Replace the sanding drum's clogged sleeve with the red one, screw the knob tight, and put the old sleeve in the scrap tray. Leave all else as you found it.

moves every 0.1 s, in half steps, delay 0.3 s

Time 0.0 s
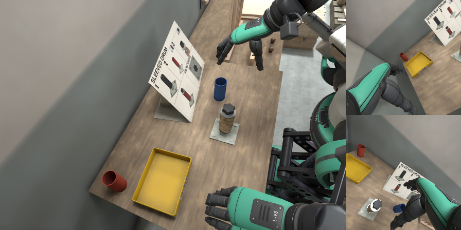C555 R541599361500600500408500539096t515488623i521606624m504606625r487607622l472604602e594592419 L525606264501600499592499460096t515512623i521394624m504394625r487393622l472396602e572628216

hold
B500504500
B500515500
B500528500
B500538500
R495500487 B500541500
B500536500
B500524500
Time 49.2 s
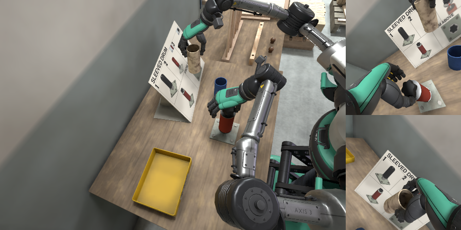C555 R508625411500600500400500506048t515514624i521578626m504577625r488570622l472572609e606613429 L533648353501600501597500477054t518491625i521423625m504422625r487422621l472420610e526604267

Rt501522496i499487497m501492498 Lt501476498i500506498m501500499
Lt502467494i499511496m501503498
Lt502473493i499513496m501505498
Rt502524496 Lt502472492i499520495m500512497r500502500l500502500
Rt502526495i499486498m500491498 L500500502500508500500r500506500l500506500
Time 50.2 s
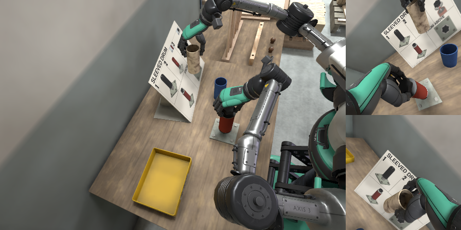C555 R507625412500600500400500506048t515514625i520578625m504576625r488570622l472572609e606613429 L536649354500600500594500467034t515479624i520430626m503430625r487436621l472434610e527604268

L500502500500620500500
Rt502523496i499486498 L500502500500620500500
L502500498502600500500t499472491
L502496498502562500500e497520497
L502494498502542500500t495472491m502508497
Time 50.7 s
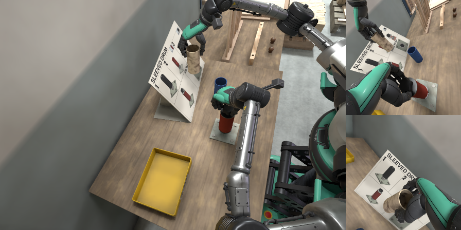C555 R507625412500600500400500506048t515514624i521577625m504576625r488570622l472572609e606613429 L536649354500600499529499404034t518479624i520430625m503431625r487437621l472435610e525614251

L503494497500550500500
L503494497500552500500t491473492i501522494
L505494497500534500500t488474492m502509497
hold
Lt483475492i502524493
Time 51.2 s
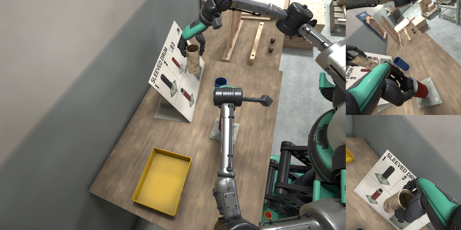C555 R507625412500600500400500506048t515514625i520578625m504576625r488570622l472572609e606613429 L536649355500600500476500403033t525478624i518429626m503431625r487437621l472435610e524621250

Rt500522496
L505496497500504498500t491481495i502519495m501507498
L505494497500498498500t495493499i501506499m500502499
L505494497500490500500t501500500i500499500m500499500r500499500l500499500
L505494497500492500500t500501500i500498500m500499500r500498500l500498500
Lt500501500i500498500m500498500r500497500l500497500
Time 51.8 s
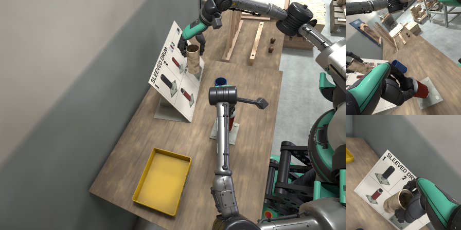C555 R507625412500600500400500506048t515514624i520578625m504576625r488570622l472572609e606613429 L536648355499600500469500405033t526477624i518428626m504432625r487437621l472435610e524623252

Lt500502500i500498500m500498500r500497500l500497500
R499500496 Lt499505500i500495500m500494500r500493500l500493500
R496498480 Lt495510500i502491499m500489499r500486500l500485500
R489496459 L500498498t492514500i502487499m501485499r500480500l499479499
R481498432500498500500 L502480498t492516500i502485499m501483500r500483501l500481497
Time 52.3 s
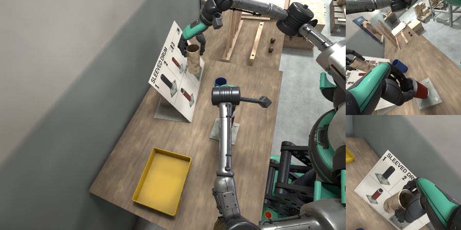C555 R507625412500600500400500506048t515514624i520578625m504576625r488570622l472572609e606613429 L536648354500600500474500403038t526480624i518425626m503428625r487434621l472432610e524622251

R477504411 L503460495t495515500i501487500m500485500r500484500l501486496
R474510397500498500500 L512444479500504500500t497510500i501492500r500488500l501492497e505474493
R473512393500498500500 L525442456500508500500m500496500e510474469
R473514393 L538450430500510502500t499501500
R472516391500496500500 L547462414500510500500
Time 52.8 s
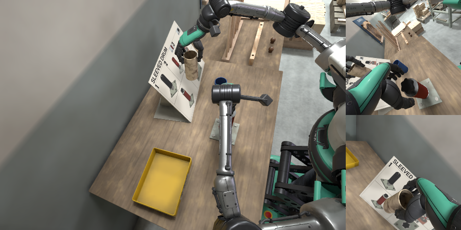C555 R504625400500600499400500505048t515514624i520578625m504576625r488570622l472572609e601612426 L536644354500600500474500404077t517499624i520406625m504407625r487410622l472407607e524621252

R471516394 L549472405498510500500
R471518394500498502500 L551480403498510500500
R471520396500498502500 L553486403498510500500
R473522395 L553490403498510498500e545504416
R473522395500496500500 L553492403498512498500
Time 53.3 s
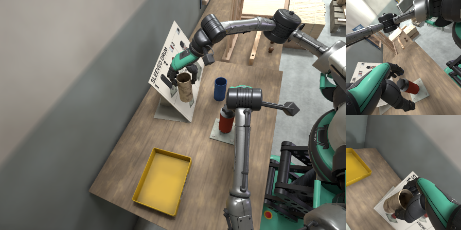C555 R496629373501600500400501503048t515514624i520578625m504576625r488570622l472572609e588610415 L545633337499600501466500406085t515503624i521403625m504403625r487403622l472402606e528618239

R473524395 L553492403500512498500
R474526397 L553496405500510498500
R474528397500498502500 L548498410498510498500
R472530398e474496418 L539500426498508498500
R472536400500498502500e479490412 L529500447498506498500
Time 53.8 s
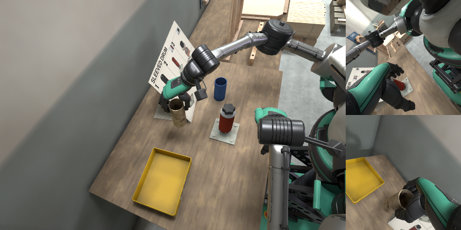C555 R489635347501600500400501500048t515514624i520578625m504576625r488570622l472572609e577610399 L558630313499600501458500409085t515503624i521403625m504403625r487403622l472402606e539620218

R473540406498496502500 L516500472
R477546415 L506500490
R483544438
R490540461
R495524485
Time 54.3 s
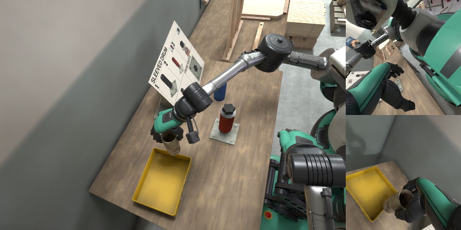C555 R482644321500600500400500498048t515514624i520578625m504576625r488570622l472572609e570609378 L566630297499600500453500412085t515503624i521403625m504403625r487403622l472402606e554622204

R499510496
hold
hold
hold
R500520500500494500500
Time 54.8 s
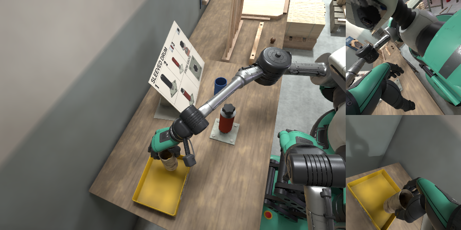C555 R479652312500600500400500498048t515514624i520578625m504576625r488570622l472572609e568613369 L566630297500600500453500412085t515503624i521403625m504403625r487403622l472402606e554622204

R498544500500490500500
R498564502500488500500
R498566500500488500500t501517498i500490498m501493498
R500556500t500506500i500497500m500498500
R502540500500496500500t500499500i500501500m500501500r500501500l500501500
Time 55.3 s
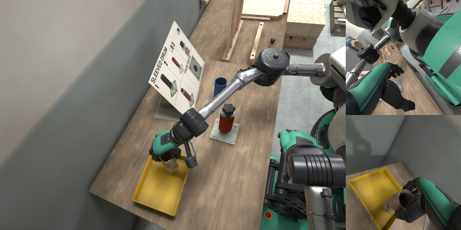C555 R479658312500600500400500493048t515514624i520578625m504576625r488570622l472572609e567615370 L566630297500600500453500412085t515503624i521403625m504403625r487403622l472402606e554622204

R502520500t500499500i500502500r500502500l500502500
Rt500499500i500502500m500502500r500503500l500503500
Rt500498500i500502500m500502500r500503500l500503500
Rt500495500i500505500m500506500r500507500l500507500
Rt500491500i500510500m500511500r500514500l500517499
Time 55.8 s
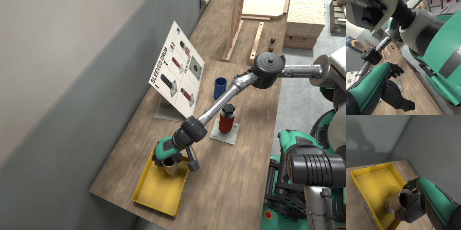C555 R479668312500600500401500488053t514511625i521580625m504578626r488572622l472574609e567621372 L566630297500600500453500412085t515503624i521403625m504403625r487403622l472402606e554622204

Rr500514500l500516499
Rt501496500r500512500 L502498500
Rl501502499
R500482500
R500460500
R511434502
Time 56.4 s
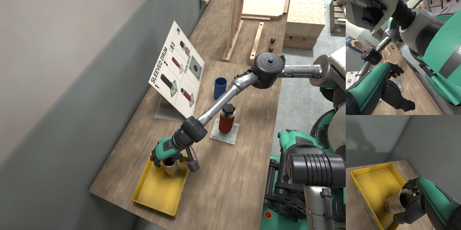C555 R479668312500600500401500488072t515503625i521590626m504590626r488588622l472592608e567621372 L566630297500600500453500412085t515503624i521403625m504403625r487403622l472402606e554622204

R526420505t500498500i500502500m500503500r500502500l499505498
R549416510t500493500i500508500m500508500r500508500l500506498
R571426515t500488499i500511500m500513500r500513500l499511496
R575442516t500488498i500510499m500513499r500509500l499514493
R564456513i500507499r500508499
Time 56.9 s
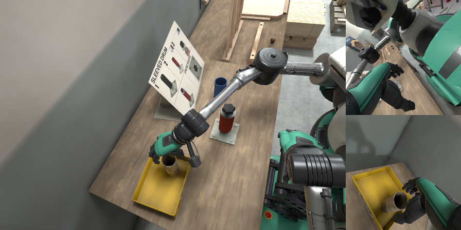C555 R481657312500600500401500488073t515502625i521591626m504591626r488591622l473589609e568616374 L566629296500600500453500412085t515503624i521403625m504403625r487403622l472402606e554622204

R541472508t500496499m500504500
hold
Rr500501500
Ri500501500
R502500500 L500500500
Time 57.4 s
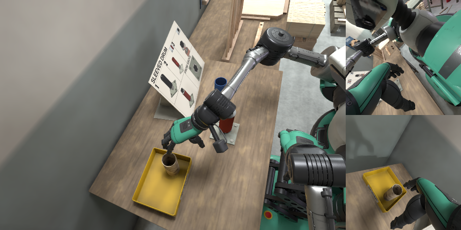C555 R496643315499600500401499488096t515488623i521604625m504606625r487606621l473601604e572607386 L567629297500600500453500412085t515503624i521403625m504403625r487403622l472402606e554622204

hold
hold
hold
hold
hold
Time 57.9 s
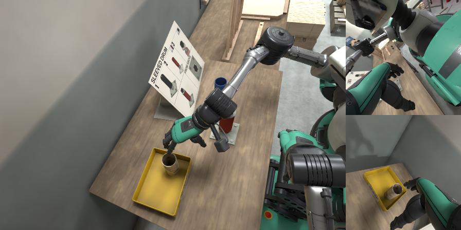C555 R497643315500600500401500488096t515488623i521605624m504607626r487607621l473601604e572607386 L566629297500600500453500412085t515503624i521403625m504403625r487403622l472402606e554622204

hold
hold
hold
hold
hold
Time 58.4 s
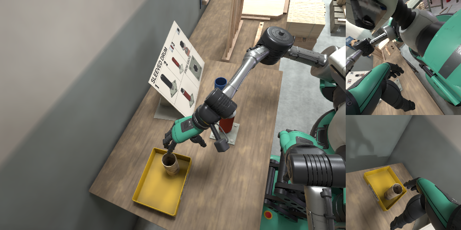C555 R497643315500600500401500488096t515488623i521605624m504607626r487607621l473601604e572607386 L566630296500600500453500412085t515503624i521403625m504403625r487403622l472402606e554622204

hold
hold
hold
hold
hold
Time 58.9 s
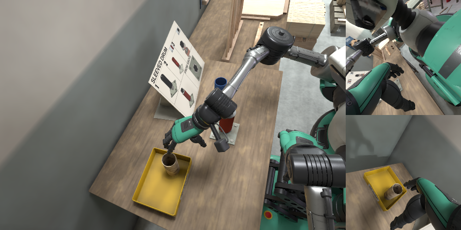C555 R497643315500600500401500488096t515488623i521605624m504607626r487607621l473601604e572607386 L566630296500600500453500412085t515503624i521403625m504403625r487403622l472402606e554622204

done
